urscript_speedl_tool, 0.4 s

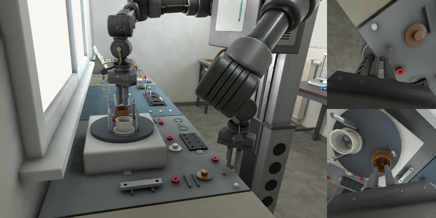R -153 279 870, 0 100 0, -86 0 52, 17. L 252 424 671, 0 100 0, -86 0 51, 13. Base. Camera 454, 1 33 94, 100 -4 0

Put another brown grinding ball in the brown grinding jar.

speedl(in_tool([-0.074, 0.008, -0.091, 0.00, 0.01, 0.26]), a=5) # right
rq_move(187) # right
speedl(in_tool([0.019, 0.179, -0.082, 0.00, 0.00, 0.00]), a=5) # left
rq_move(235) # left
set_base([0.000, 0.000, 0.000])
